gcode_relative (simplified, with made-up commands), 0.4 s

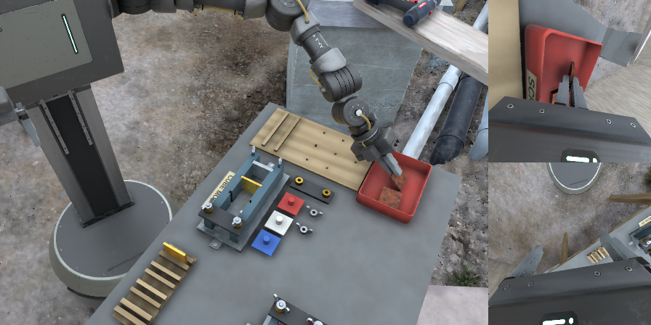R 362 -136 1138, 0 0 -100, 0 100 0, 110. L 673 676 880, 66 35 -67, 59 32 74, 5. Base. Camera 1036 -23 1716, -54 35 -76, 53 85 1

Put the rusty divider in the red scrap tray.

T2 G91 G1 X-0.1 Y0.3 Z-1.4 A0.1 B-0.1 C0.0 S19.3
